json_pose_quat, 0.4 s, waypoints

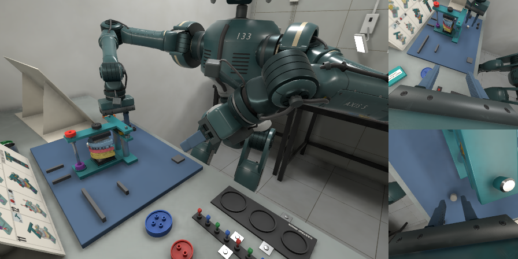R 392 -261 904, 0 0 -100, 95 -30 0, 36. L 461 137 1042, 0 -71 -71, -100 0 0, 64. Base. Camera 759 342 1249, -72 -52 -46, -60 80 3
{"right": {"position": [0.392, -0.261, 0.904], "rotation": [0.001, 0.806, 0.592, -0.001], "gripper": 0.036}, "left": {"position": [0.461, 0.137, 1.042], "rotation": [0.269, 0.652, -0.654, 0.272], "gripper": 0.064}, "base": [0.000, 0.000, 0.000]}

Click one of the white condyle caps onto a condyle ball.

{"right": {"position": [0.392, -0.262, 0.881]}}
